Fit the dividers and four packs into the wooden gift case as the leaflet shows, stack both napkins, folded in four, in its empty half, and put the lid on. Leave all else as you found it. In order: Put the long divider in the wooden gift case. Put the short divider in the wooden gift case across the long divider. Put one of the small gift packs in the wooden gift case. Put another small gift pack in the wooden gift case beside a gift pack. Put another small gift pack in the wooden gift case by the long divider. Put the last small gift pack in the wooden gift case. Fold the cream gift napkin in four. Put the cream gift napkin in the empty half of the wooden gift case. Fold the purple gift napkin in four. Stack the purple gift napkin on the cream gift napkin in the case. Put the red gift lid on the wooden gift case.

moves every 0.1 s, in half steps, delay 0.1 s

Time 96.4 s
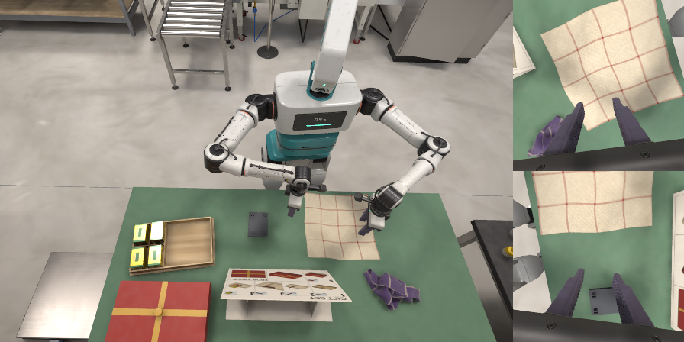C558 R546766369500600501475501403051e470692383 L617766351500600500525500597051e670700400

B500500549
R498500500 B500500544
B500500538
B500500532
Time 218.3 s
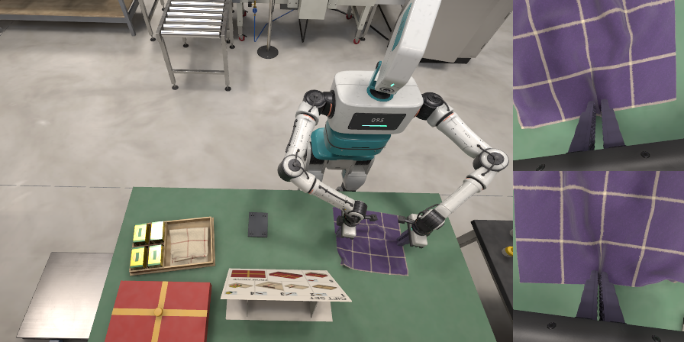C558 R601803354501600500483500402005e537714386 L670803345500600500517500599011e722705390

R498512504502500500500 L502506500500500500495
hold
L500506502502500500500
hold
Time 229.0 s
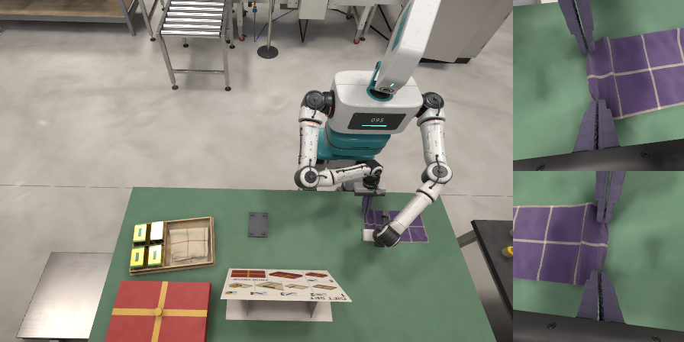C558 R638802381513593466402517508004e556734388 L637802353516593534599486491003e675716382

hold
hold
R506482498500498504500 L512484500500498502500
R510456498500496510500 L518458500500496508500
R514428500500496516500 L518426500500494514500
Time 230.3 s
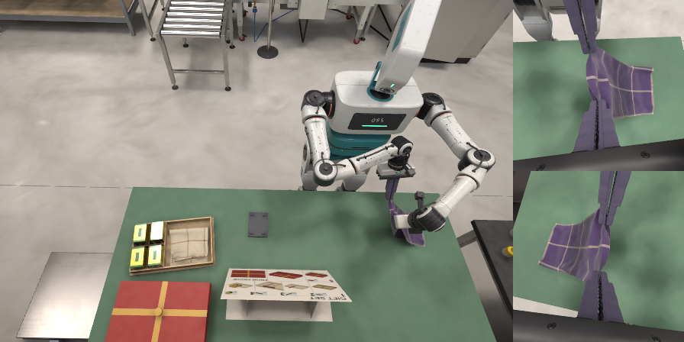C558 R649758380516593467401515495003e568711381 L651758353513593534599485505003e697692381

R470394483496462512500e464408499 L504392490496462512500e532446519
R457394473496454518500e456406505 L496394486496456518500e538458521
R447398465494450522500e448410513 L492400482494450520500
R437422451492446518500e432440517 L483420474494446518500
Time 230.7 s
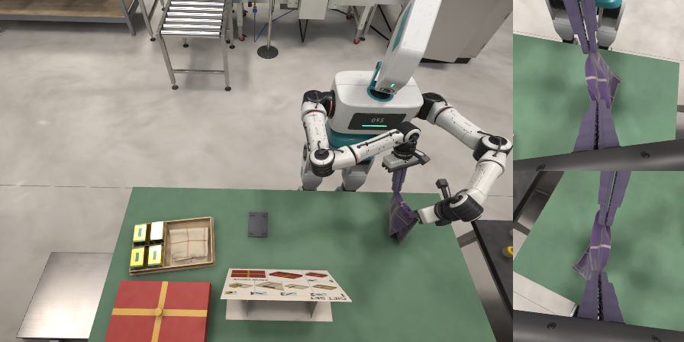C558 R644734376519593469406508468003e560692381 L653734351497594533594491532003e703679385

R429446437492442514500 L475446467492442514500
R424466422494438510500 L467466461492440510500
R426478414492438508500 L465478457492438508500
R428482408490438508500 L463482453492438508500
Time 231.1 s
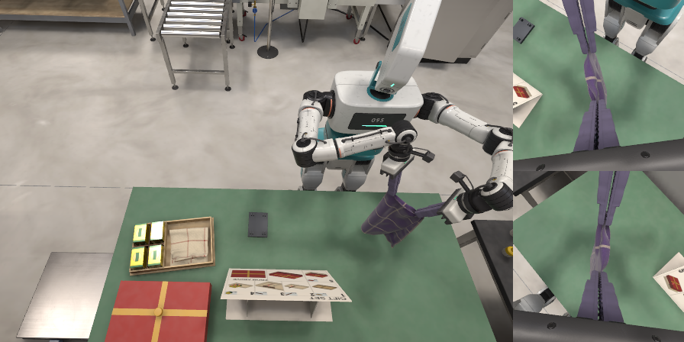C558 R628721363522594473428497430003e544686384 L648721344475595521572504570003e708674389

R428482402488438508500 L459482449488438508500
R422480390484440506500 L447480443484440506500
R418480382478442506500 L435478437480442506500
R418480380476442506500 L427478432478444504500
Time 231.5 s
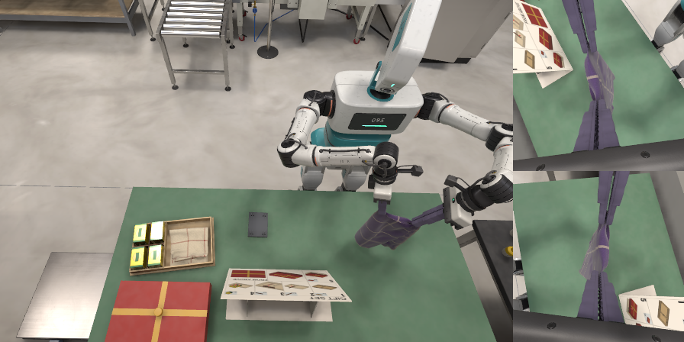C558 R612716341530593478468488406003e533690387 L638716333465594498532514594003e708670390

R424478384476446504500e504488500 L431478435478448504500
R444482409480460504500 L447482447480458504500
R465486439484474504500 L465488465486472502500
R487492470490486502500 L482494484492486502500
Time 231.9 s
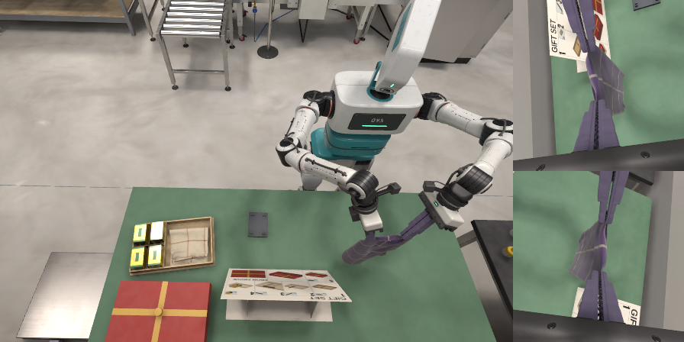C558 R596712318537590477506473404003e534688387 L623712319469591472495528596003e698665390

R498496490 L496498494
R502500498498500502500
hold
hold
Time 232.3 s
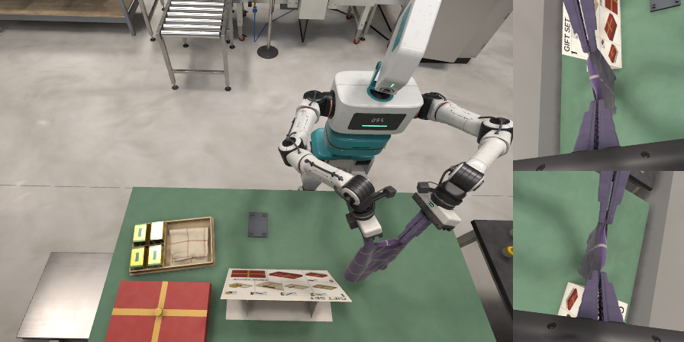C558 R594711314538589476512469406003e535687387 L621711317470589466488532594003e696664390

hold
hold
B500500497
B500500492
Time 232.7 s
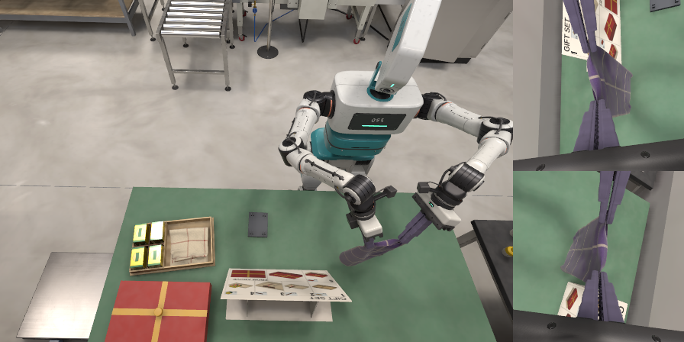C558 R594711314538589475512469406003e535687387 L621711317470589466488531594003e696664390

B500500485
B500500479
R498500500 L498500500 B500500472
B500500466
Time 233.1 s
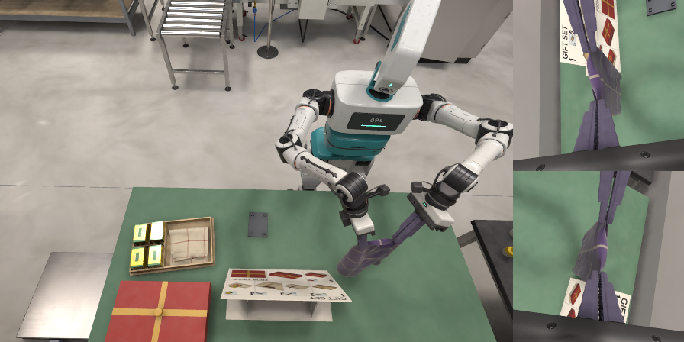C558 R587711315536589474508469405003e532687391 L615711317469589468493531595003e692664387

B500500459
R498500502 L498500502 B500500454
B500500449
L498500500 B500500444
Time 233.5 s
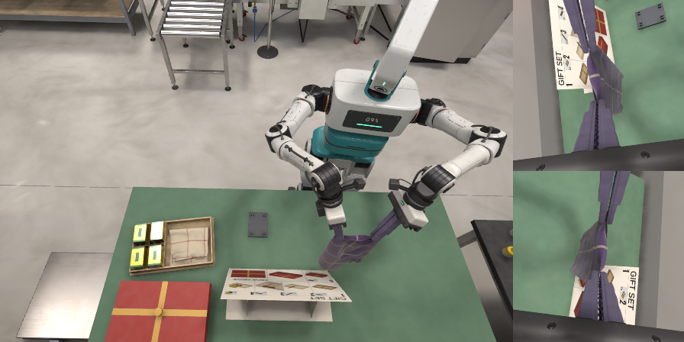C558 R568711321533589470496469405003e523687403 L596711320465589472504531595003e681664379

R498500500 B500500438
B500500434
B500500431
B500500427
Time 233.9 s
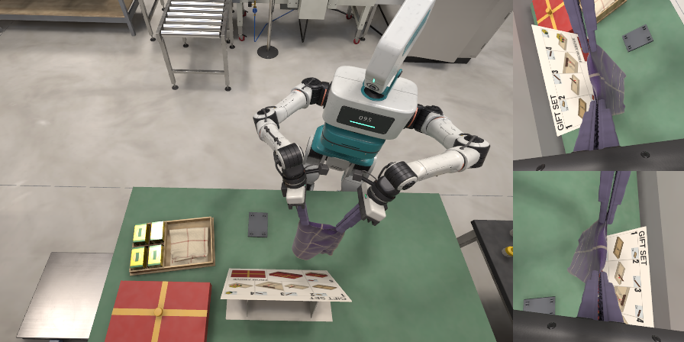C558 R541711334527589464478469407003e512687423 L568711328461589479522531592003e663664370

L500500502500502500500 B500500424
B500500422
R500500502 B500500420
R500500502500502500500 B500500418
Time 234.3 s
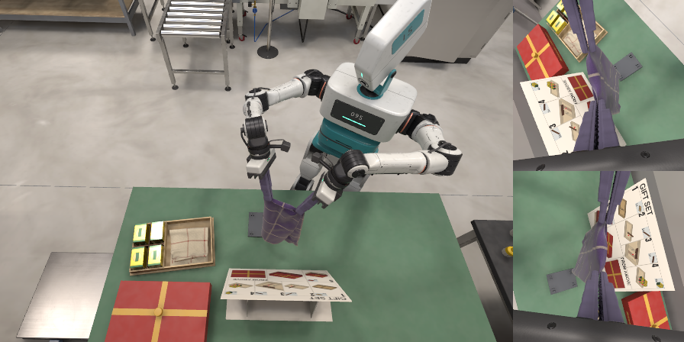C558 R512711357518589459457469415003e504688450 L536711345457590489543531585003e639664364

L500498500 B500500417
B500500417
B500500418
L500500500 B500500419
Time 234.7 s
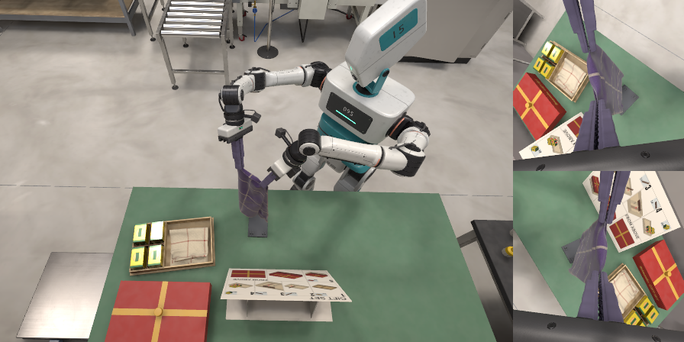C558 R486711389506589455437469429003e502688482 L507711371456590501564531571002e611664363

B500500420
B500500422
B500500424
B500500427
